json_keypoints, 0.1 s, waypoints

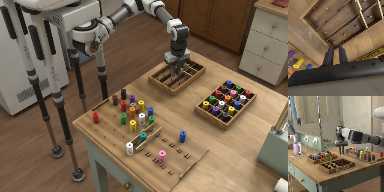R 606 232 1007, 0 0 -100, 39 92 0, 16. Base. Camera 1236 -663 1874, -50 53 -69, 73 69 1
{"arm": {"points": [605.8, 231.3, 1126.7, 598.5, 215.0, 1006.7, 612.7, 248.1, 1006.7]}, "base": [0.0, 0.0, 0.000]}

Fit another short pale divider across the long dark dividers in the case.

{"arm": {"points": [634.1, 167.2, 1126.8, 623.1, 152.2, 1006.9, 644.4, 181.2, 1006.7]}, "base": [-0.1, 0.0, 0.000]}
